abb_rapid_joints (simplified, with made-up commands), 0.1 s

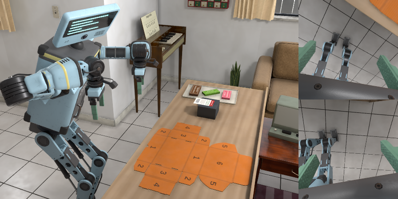R joints 43 112 3 134 122 -93 42, 280 -373 283, 0 0 -100, 0 -100 0, 110. L joints 111 4 -69 91 89 -111 87, 430 -37 237, 0 0 -100, 0 -100 0, 110. Torso joints 445. Base. Camera 607 -1486 935, -8 88 -47, 100 8 -2
T_ROB_R: MoveAbsJ [43.1,112.1,3.3,134.2,122.3,-92.6,41.6], v10, fine, tool0;
T_ROB_R: g_MoveTo 110.0;
T_ROB_L: MoveAbsJ [110.8,3.5,-68.6,90.9,88.9,-111.3,87.1], v10, fine, tool0;
T_ROB_L: g_MoveTo 110.0;
Set_torso [444.5];
Set_base [0.0,0.0,0.0];

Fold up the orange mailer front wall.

T_ROB_R: MoveAbsJ [43.1,112.1,3.3,134.1,122.3,-92.6,41.4], v300, fine, tool0;
T_ROB_L: MoveAbsJ [110.9,3.4,-68.6,90.7,88.9,-111.3,87.0], v300, fine, tool0;
Set_base [15.6,-24.3,-3.8];
